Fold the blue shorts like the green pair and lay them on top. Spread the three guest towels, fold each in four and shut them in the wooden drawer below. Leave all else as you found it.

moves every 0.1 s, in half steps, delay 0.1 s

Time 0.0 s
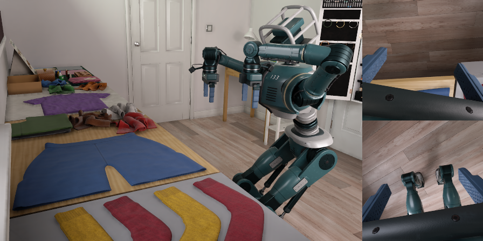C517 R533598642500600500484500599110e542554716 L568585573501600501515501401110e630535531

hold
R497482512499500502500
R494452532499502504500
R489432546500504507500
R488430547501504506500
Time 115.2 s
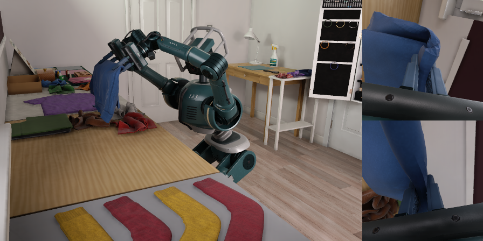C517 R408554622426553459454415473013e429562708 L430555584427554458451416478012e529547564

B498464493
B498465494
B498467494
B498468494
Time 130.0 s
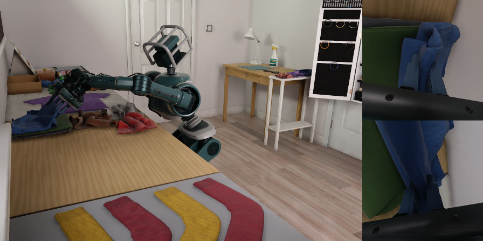C517 R328614663435568466440427469012e377600752 L348615624435568467437427474012e454575613

R522524514506502492500 L523522508504498491500
R523524513506500492500 L523522508504498491500
R520524513504500491500e498500511 L522520510504500491500
R513516509 L514514504
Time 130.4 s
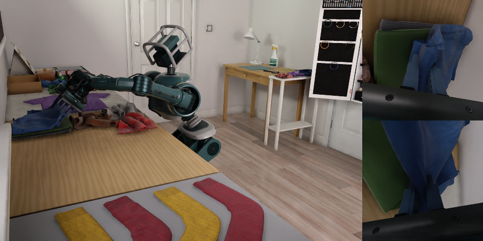C517 R332619665439573469435431467012e377601754 L352619626439573469433431472012e455576612

L507506500
hold
hold
hold
R502512504504500498500 L504508498501498498500
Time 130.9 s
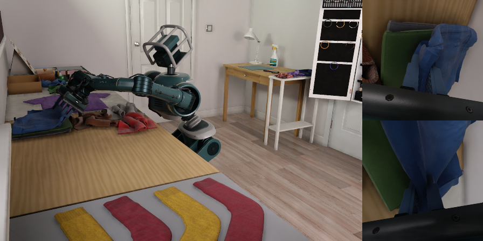C517 R333620666440573469434432467012e377601755 L354620626440574469432432472012e455576611

R504518505 L506512499
R504518505 L506514499502498497500
R504514505503500499507 L504510498502498497508
R502510504
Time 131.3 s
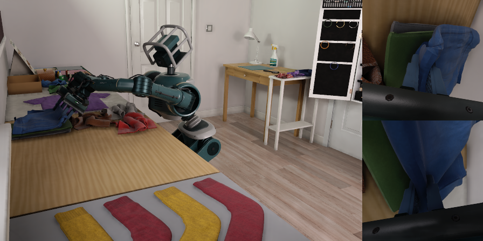C517 R334622666440574469434433466012e377602755 L354622627440574470432433470012e455577611

R501506503502500497510 L504504498501500498510
R501504503501500498507 L501504498501500498506
R502502501501500498507 L500502500501500498506
R500502500 L500500500
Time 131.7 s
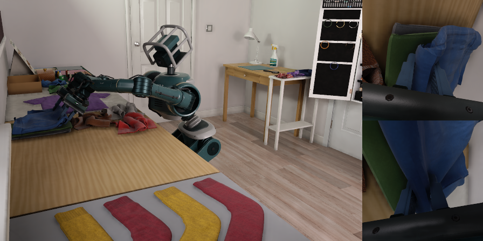C517 R334623667441575470434434465020e377602755 L354623626441575470431434470020e455577611

L500498500
hold
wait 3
R500498500
hold
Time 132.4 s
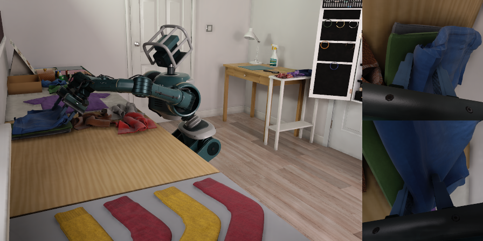C517 R334623667441575470433434465030e377602755 L354622626441575470431434470030e455577611

hold
hold
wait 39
R500500500500500500510 L500500500500500500509
hold
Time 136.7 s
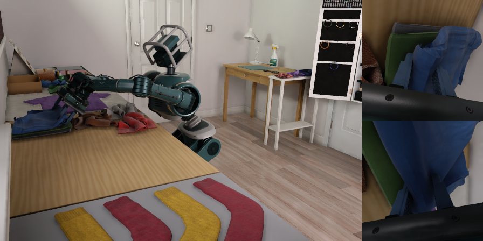C517 R334622667441575470433434465031e377602755 L354622626441575470431434470031e455577611

L498498499
hold
L500500500
hold
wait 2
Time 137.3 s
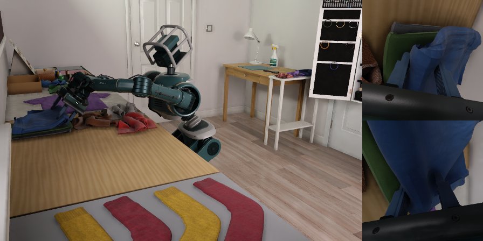C517 R334622667441575470433434465040e377602755 L354622626441575470431434470039e455577611

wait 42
R500498500500500500506 L500500500500500500507
L500498500
R500496500
R504496501 L504494501
R508492503 L508492503
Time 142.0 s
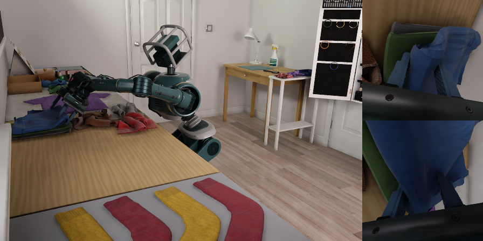C517 R334622667441575470433434465046e377602755 L354622626441575470431434470039e455577611

R510488507 L511490505
R514488507 L514488507
R517486507 L518484509
R518482509 L519480510
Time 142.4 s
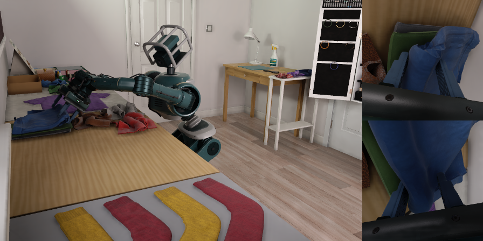C517 R336620668441575470433434465046e377601756 L357620627441575470431434470046e456576610

R519480510 L519480510
R521478512 L519478510
R522476510 L521476512
R521476509 L521476512e516480501
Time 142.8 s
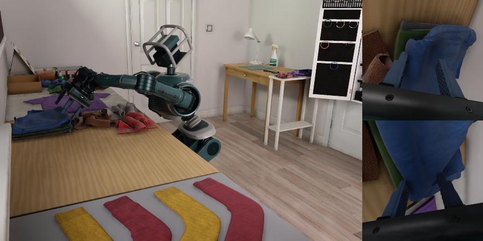C517 R341616670441575470433434465046e376599758 L361615630441575470431434470046e459573609

R518476509 L519476508
R518472509 L518474509
R516472508 L516472508
R514472507502500497500 L513472506502498497500
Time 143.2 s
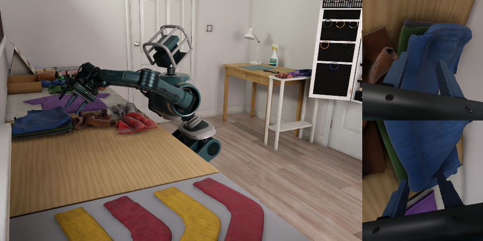C517 R345610672441575470433434465046e377597759 L365610632441575470431434470046e462569610

R513470506504500493500 L513468506503500492500
R513466506505500489500 L513466506505500489500
R511460505506500487500 L511462505506500487500
R511456505505500489500 L510456507505500489500
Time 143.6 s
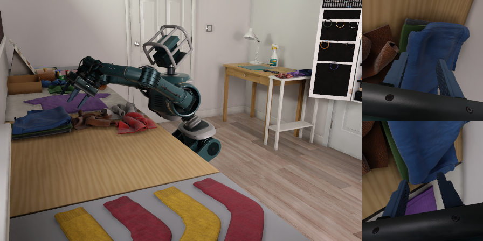C517 R348603674445579472430439463046e377592758 L368603633445579472428439468046e463567611

R511452505505500489500 L510452507507500490500
R509450504507502490500 L511450505507500490500
R509448504507502490500e516454479 L511448502505500489500e496476524
R509450504505500489500e519452486 L508450506505500489500
